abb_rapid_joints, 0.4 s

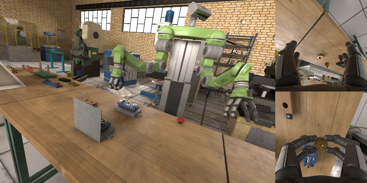R joints 29 3 68 44 117 152 -87, 494 -431 103, 0 0 -100, -100 10 0, 14, tips 19 -16 130, 18 14 130, -18 18 131, -18 -20 131. L joints 10 -15 71 65 37 -114 -37, 589 290 130, 46 9 -88, -41 90 -13, 126, tips 18 75 147, 18 -75 147, -18 -74 147, -18 74 146. Torso joints 725. Base. Camera 1269 -90 375, -93 -22 -30, -27 95 13
T_ROB_R: MoveAbsJ [29.4,3.2,67.7,43.5,116.5,151.7,-87.3], vmax, fine, tool0;
T_ROB_R: g_MoveTo 14.3;
T_ROB_R: Set_thumb [18.5,-16.0,130.0];
T_ROB_R: Set_index [18.4,14.2,130.4];
T_ROB_R: Set_middle [-18.4,18.1,130.7];
T_ROB_R: Set_ring [-18.4,-19.8,131.2];
T_ROB_L: MoveAbsJ [10.3,-14.8,71.3,64.6,37.4,-113.8,-36.5], vmax, fine, tool0;
T_ROB_L: g_MoveTo 126.1;
T_ROB_L: Set_thumb [18.4,74.6,147.0];
T_ROB_L: Set_index [18.4,-74.5,146.9];
T_ROB_L: Set_middle [-18.4,-73.5,146.8];
T_ROB_L: Set_ring [-18.4,74.2,146.5];
Set_torso [725.4];
Set_base [0.0,0.0,0.0];

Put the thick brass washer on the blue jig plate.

T_ROB_R: MoveAbsJ [18.1,8.0,61.8,44.2,117.3,151.0,-79.3], vmax, fine, tool0;
T_ROB_R: g_MoveTo 0.5;
T_ROB_R: Set_thumb [18.4,-11.6,127.8];
T_ROB_R: Set_index [18.4,5.0,125.4];
T_ROB_R: Set_middle [-18.4,7.6,125.2];
T_ROB_R: Set_ring [-18.4,-8.1,125.7];
T_ROB_L: MoveAbsJ [10.4,-14.8,71.3,64.6,37.5,-113.8,-36.5], vmax, fine, tool0;
T_ROB_L: Set_thumb [18.4,74.5,147.1];
T_ROB_L: Set_index [18.4,-74.4,147.0];
T_ROB_L: Set_middle [-18.4,-72.6,146.9];
Set_base [0.0,-0.2,0.0];
